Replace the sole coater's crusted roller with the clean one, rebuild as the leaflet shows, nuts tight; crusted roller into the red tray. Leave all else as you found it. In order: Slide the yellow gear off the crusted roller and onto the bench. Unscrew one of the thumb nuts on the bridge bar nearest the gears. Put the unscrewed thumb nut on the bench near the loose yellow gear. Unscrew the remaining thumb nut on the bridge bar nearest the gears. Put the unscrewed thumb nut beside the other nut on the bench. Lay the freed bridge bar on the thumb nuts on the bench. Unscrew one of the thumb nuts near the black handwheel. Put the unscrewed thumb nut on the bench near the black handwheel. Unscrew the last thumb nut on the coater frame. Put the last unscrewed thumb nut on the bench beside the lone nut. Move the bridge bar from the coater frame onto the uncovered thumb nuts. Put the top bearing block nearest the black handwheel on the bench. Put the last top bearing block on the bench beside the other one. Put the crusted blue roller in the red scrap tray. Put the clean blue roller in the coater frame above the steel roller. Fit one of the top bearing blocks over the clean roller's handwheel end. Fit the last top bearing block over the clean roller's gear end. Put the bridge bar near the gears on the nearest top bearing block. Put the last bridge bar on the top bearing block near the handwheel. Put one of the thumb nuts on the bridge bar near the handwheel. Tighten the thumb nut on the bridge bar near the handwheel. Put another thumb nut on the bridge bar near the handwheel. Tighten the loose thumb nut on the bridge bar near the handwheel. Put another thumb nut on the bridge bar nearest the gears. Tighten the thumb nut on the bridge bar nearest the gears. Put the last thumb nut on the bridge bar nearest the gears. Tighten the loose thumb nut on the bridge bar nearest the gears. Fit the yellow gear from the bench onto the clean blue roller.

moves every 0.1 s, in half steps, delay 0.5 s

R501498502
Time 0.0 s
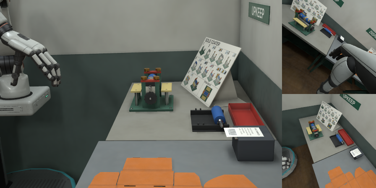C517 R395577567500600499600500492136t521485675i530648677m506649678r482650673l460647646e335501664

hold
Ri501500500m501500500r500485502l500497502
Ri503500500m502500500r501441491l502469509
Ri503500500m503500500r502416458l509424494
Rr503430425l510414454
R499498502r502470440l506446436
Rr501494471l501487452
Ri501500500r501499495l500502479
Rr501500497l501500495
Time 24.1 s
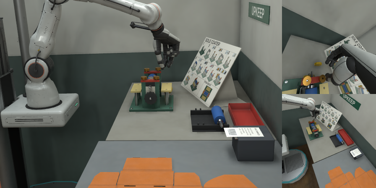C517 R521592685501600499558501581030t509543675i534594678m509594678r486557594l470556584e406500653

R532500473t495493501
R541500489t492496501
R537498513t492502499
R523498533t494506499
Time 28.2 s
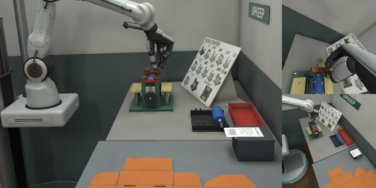C517 R514591675500600499559500581017t521548676i533585677m509587678r486560580l469560572e399497651

R484476533500506500500
R472492559500512500500
R463514576499516498500
R461544579499516498500
R464570574500518500500
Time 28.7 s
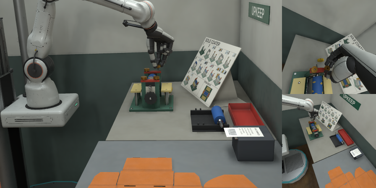C517 R514588676501600499559500581017t521548676i533585677m509587678r486560580l469560572e398497651

R472590557502518499500
R478598543501518498500
R483606529501518498500
R489604520501518498500
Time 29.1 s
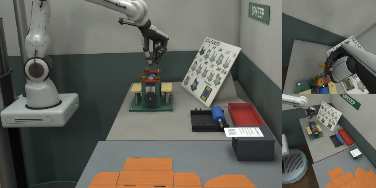C517 R508589689501600499567500575017t521548676i533585677m509587678r486560580l469560572e391496653

R492588508501516498500
R494568502501512498500t501510497i499496499m499495498r500501500
R498544499t500503499i500499499m500498499
R499524496499502498500t500499500i500501500m500501500r500499500
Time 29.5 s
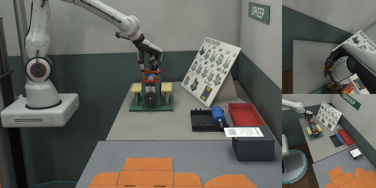C517 R502609702500600499576501565017t521548676i533585677m509587678r486560580l469560572e391496656

R497510497t500499500i500501500r500499500
Rt500498500i500502500m500502500
Rt500498500i500503500m500503500
Rt500494500i500506500m500506500r500500502l500499502
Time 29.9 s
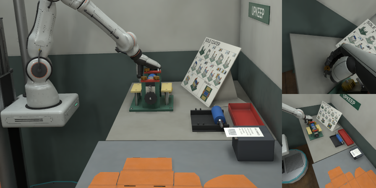C517 R501627704500600499582500557017t521547676i533585677m509587678r486560580l469560572e399497659

Rt500493500i500506500m500506500r500497504l500500504
R499498498t500493500r500498508l500498505
R500498500t500497500i500503500l501497508
Rr500500504l501498505
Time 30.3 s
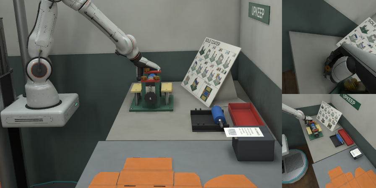C517 R501629703501600499583500556022t521545676i534587677m509589678r486560580l469560572e400498660

R500498500r500500503
Rr500500503l501500502
hold
Rr500500503l500500502
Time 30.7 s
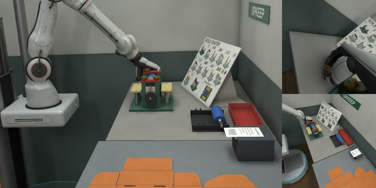C517 R501629703501600499583500556035t521538676i534594677m509595678r486557586l469558577e400498660

R498490499i500500501r500500503l500499502
R498478499
R498472499500506500500t500499500i500501500
R499474498500514500500t501504500i500499500m500498500r499500500l501500500
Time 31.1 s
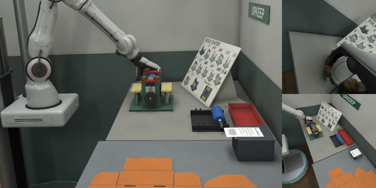C517 R502629704501600499583500556036t521538676i534595677m509595678r486557590l470557582e401498660

R499478498500518500500t500501500i500498500
R498478499498518501500t501502500i500498500m500499500
R498478499498520501500t501507499i499495499m500496499r500501497l500500497
R499480498499520498500t500501500i500499500m500499500r501500500l500499500
